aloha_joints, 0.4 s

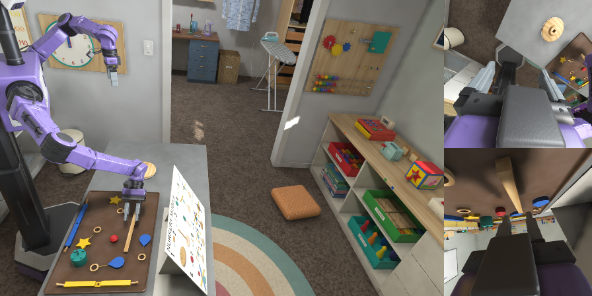R joints 61 73 81 84 -96 -109 -4, 354 -618 65, -32 -69 -65, 91 -42 0, 34. L joints 131 6 76 81 97 109 -146, 416 -52 453, 0 0 -100, 0 -100 0, 94. Torso joints 816. Base. Camera 230 -1433 992, 45 70 -56, 88 -47 12
[2.290, 0.102, 1.328, 1.410, 1.691, 1.908, -2.542, 1.00, 1.069, 1.277, 1.419, 1.475, -1.684, -1.909, -0.072, 0.36, 0.816, 0.000, 0.000, 0.000]

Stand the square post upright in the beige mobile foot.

[2.287, 0.113, 1.325, 1.414, 1.690, 1.906, -2.548, 1.00, 1.072, 1.288, 1.414, 1.472, -1.691, -1.899, -0.085, 0.36, 0.816, 0.000, 0.000, 0.000]
